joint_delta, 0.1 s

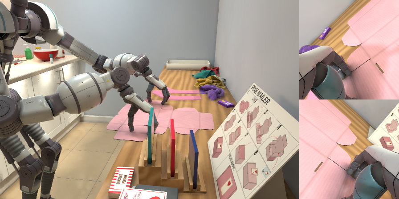R joints 61 36 -47 102 24 -85 44, 746 -187 25, -9 -11 -99, 100 -5 -9, 61, tips 21 17 153, 30 99 155, 6 98 154. L joints 62 39 -46 100 28 -79 38, 766 219 25, -8 13 -99, -100 4 8, 60, tips 21 -17 153, 29 -97 155, 6 -99 155. Torso joints 479. Base. Camera 935 -1097 476, -15 94 -32, 99 16 -1

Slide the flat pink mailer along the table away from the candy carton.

R502503502513502487507499t500500499i500499501m500500500 L506502504507508488498499t500500500i500501500m500501499 B500500500
